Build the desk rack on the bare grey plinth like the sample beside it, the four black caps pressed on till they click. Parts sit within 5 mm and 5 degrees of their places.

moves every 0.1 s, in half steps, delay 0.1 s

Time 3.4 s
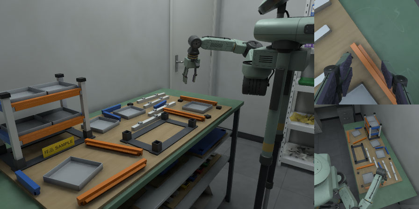C518 R548578611494597524596499527051e641532605

R392508514506540502500
R393508512506540502500
R397508507504538501500e377494490
R404510505504538501500e385498483
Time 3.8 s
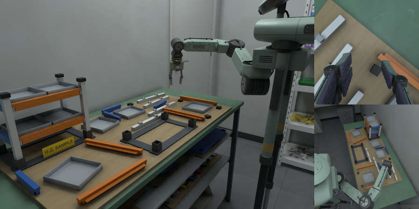C518 R524581614502596529600499496050e609529606

R410514503504538501500e390506480
R413520499504540501500e392514477
R417524497504540501500
R424526495503538500500
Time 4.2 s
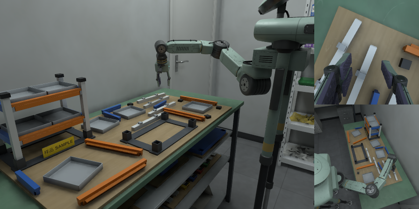C518 R507583615509595529596499472051e592530602

R426530495503538500500
R425534493503538500500e403526452
R430536493504536501500e410524447
R440532493504534501500
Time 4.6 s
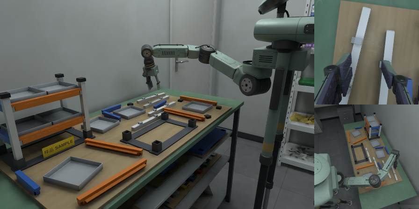C518 R492589614518595527585499447050e572536594

R455530494503526500500
R468524496503518500500
R484516498
R496504499
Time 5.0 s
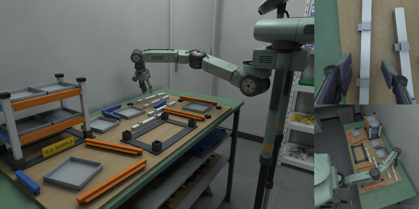C518 R482595612523594525573500432051e557542585

R500500500500500500500
hold
hold
R500514500500500500483
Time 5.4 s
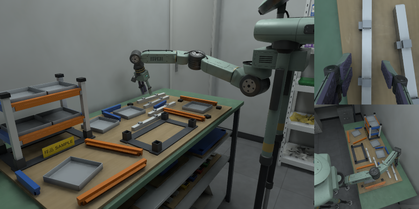C518 R482596612524594525572500431051e557543584

R500530500
R500538500500502500500
R500534500
R502530501
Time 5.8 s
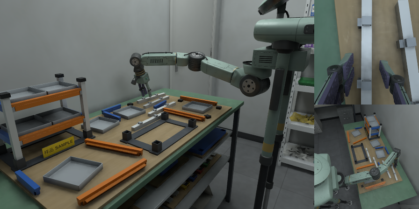C518 R482601612524594525572500431040e557545585

R502524501
R500514500
hold
hold
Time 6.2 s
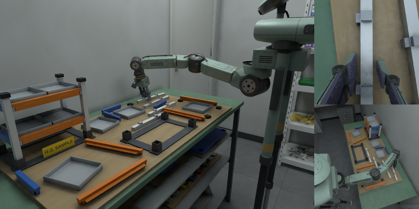C518 R482606612524594525572500430034e557548586

R500500500500500500476
hold
hold
hold
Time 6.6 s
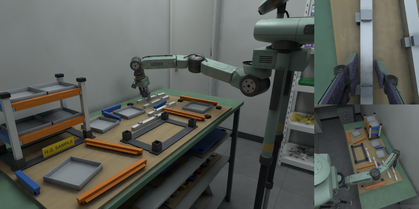C518 R482606612524594525572500430022e557548586

hold
hold
hold
hold
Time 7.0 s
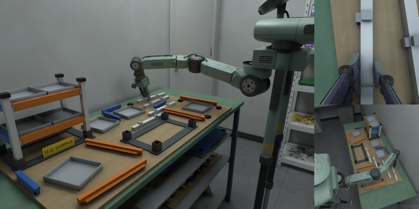C518 R482606612524594525572500430020e557548586

R500476500
R500454497499498502500e504472495
R504444485496494505500e516462505
R510446473492488507500e534462518
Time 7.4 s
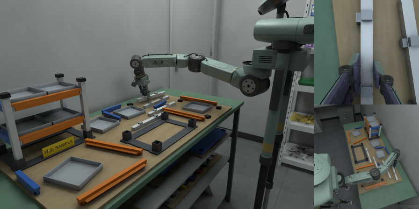C518 R482602612523594524572500431020e557545586

R516450455484480511500e552464531
R519448442479474514500e561464536
R523442430478470516500
R524442428476470515500
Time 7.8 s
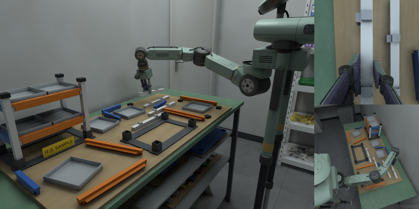C518 R484591604513597518581500441020e567537592

R525444426473472512500
R528446426472472511500
R529444422472470511500e541492518
R532444421472472511500e535494516
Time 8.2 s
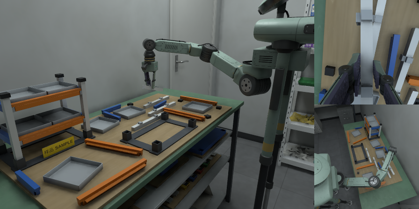C518 R491578587500600500592501461020e580533598

R534442415468472509500e529500514
R537442415468472506500e523504512
R542444411468472506500
R546446409466474505500
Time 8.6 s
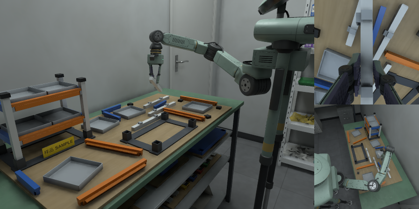C518 R497568572495598482597500478020e585533601

R547452410466474502500
R549456409467474500500
R548466413467472500500e500528510
R547472420468472499500e494532508
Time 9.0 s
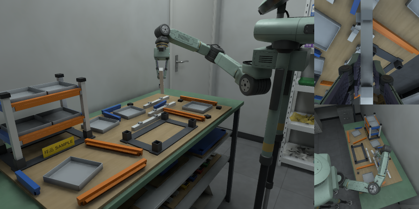C518 R507558553498592460600500496020e587537603

R545480426468470496500e488538506
R542486431469470494500e480540503
R538490436472470494500
R536492439472468494500
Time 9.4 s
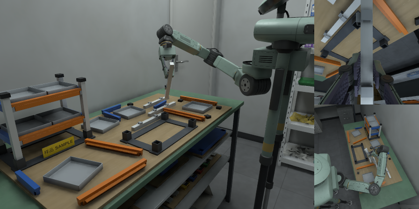C518 R517553536512579440598500519020e584546604

R535496444473468492500
R534498445474468491500
R532500447476468489500
R531502448478468489500
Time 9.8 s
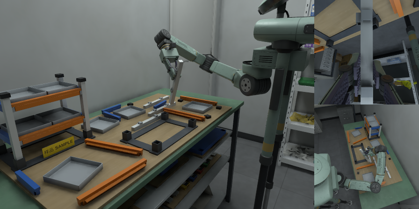C518 R524553526528568432592500538020e578553603

R533502450480466487500
R532502451480466487500e456534475
R532504451479466484500e456534472
R530506453480468483500
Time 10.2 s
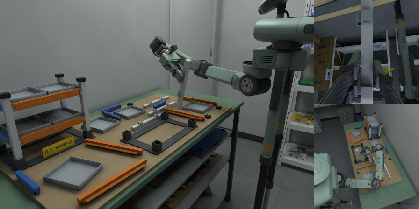C518 R530553516549554432581500559020e569561599

R530506457483468482500
R526508462486470485500
R520508470488478489500
R513508480492484491500
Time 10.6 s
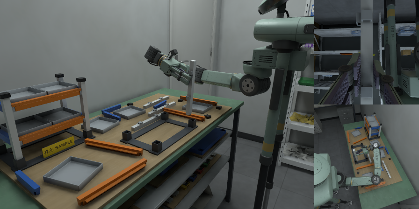C518 R536555506570539440565500576020e560568592

R507504490
hold
hold
R500498500
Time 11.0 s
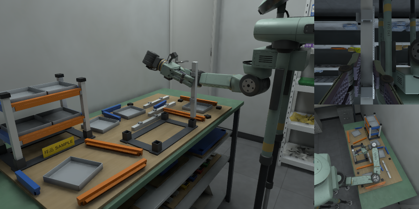C518 R538556504575534444560500580020e557571589

hold
hold
R501500498
hold
hold
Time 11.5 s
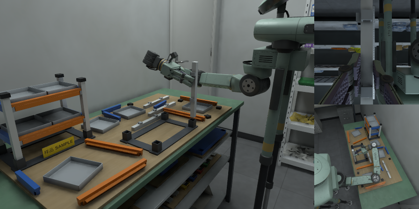C518 R538556504575535444560500580020e557571589

hold
R496508499
R494518498
R494526498
R497526500
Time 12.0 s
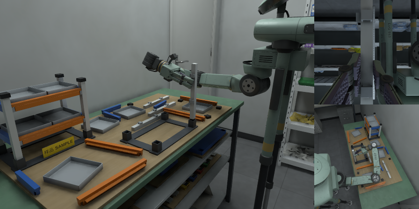C518 R537559503575535444560500580020e557573589

R500528500
R500530500
R500534500
R500532500
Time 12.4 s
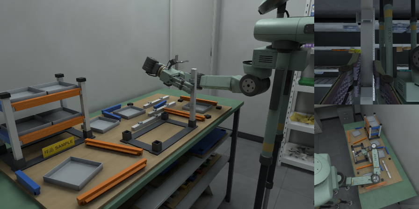C518 R537564503575535444560500580020e558576589

R500520500
hold
hold
R500500500500498500522
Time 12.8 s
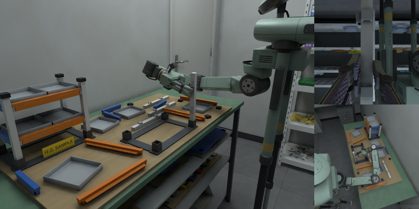C518 R537568503575535444560500580020e558579589

hold
hold
hold
hold
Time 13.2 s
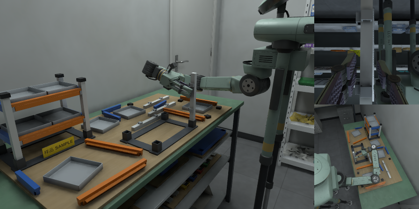C518 R537568503576535444559500581040e558579589

hold
R498498503
R485492514e499486502
R470486523500502500500
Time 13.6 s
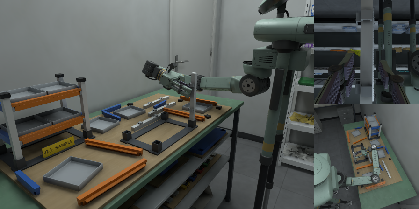C518 R537567504576534444559500581042e558579589

R462484524503504502500
R460486520507508508508
R458492513514514515500
R454496508517522520500
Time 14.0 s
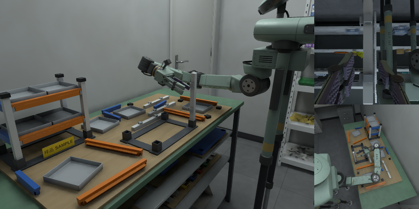C518 R529564508572539442563499578045e557574588

R452498504520526523500
R455500504523526522500
R453500502523526522500
R453502502524526521500
